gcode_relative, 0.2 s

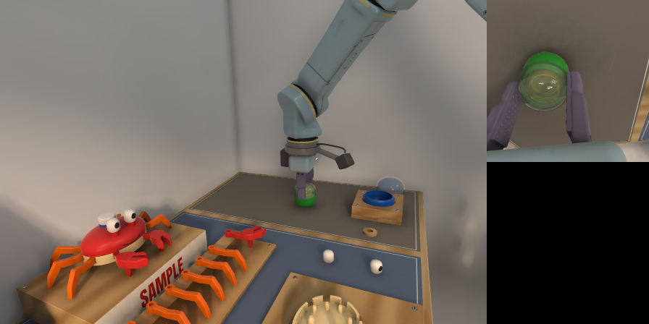R 534 -208 38, 1 0 -100, 0 100 0, 46. Camera 347 394 303, 45 -84 -29, -89 -46 -6

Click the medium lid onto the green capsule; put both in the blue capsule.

G91 G1 X-0.9 Y-0.3 Z21.5 A-0.6 B0.1 C0.0 S35.9
